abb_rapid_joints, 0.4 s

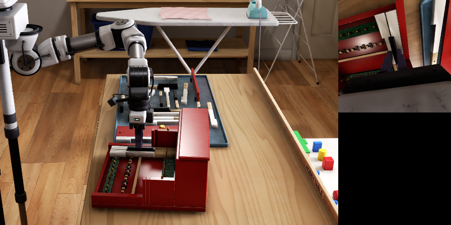R joints -11 103 94 100 78 84 -83, 640 -327 67, 0 0 -100, 9 100 0, 14. Torso joints 601. Base. Camera 654 -1842 843, 5 91 -40, 100 -5 1
MoveAbsJ [-10.8,103.4,94.2,99.8,77.6,83.7,-82.6], vmax, fine, tool0;
g_MoveTo 14.0;
Set_torso [601.1];
Set_base [0.0,0.0,0.0];

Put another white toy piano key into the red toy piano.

MoveAbsJ [-21.2,105.2,91.4,106.3,75.8,84.4,-79.1], vmax, fine, tool0;
g_MoveTo 20.0;
